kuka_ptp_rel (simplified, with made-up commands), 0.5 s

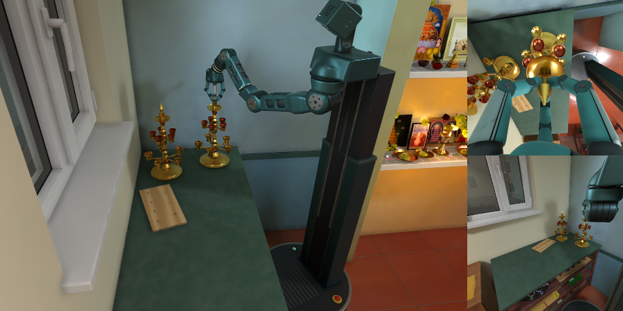R joints 72 65 71 11 -98 169, 287 -562 379, 1 0 -100, -57 82 0, 12, tips 0 -15 151, 13 7 150, -12 7 151. Torso joints 680. Base. Camera 947 925 1019, -40 -76 -51, -89 45 3

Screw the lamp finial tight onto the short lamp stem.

PTP_REL {A1 1.24, A2 -0.28, A3 -2.19, A4 7.67, A5 -0.15, A6 -9.56}
GRIP(33.9)
SET_thumb({thumb_x 0.0, thumb_y -5.5, thumb_z 0.7})
SET_index({index_x 3.1, index_y 2.6, index_z 2.1})
SET_middle({middle_x -4.2, middle_y 2.7, middle_z 1.2})
SET_base({forward -0.1, left 0.0, turn_left -0.05})
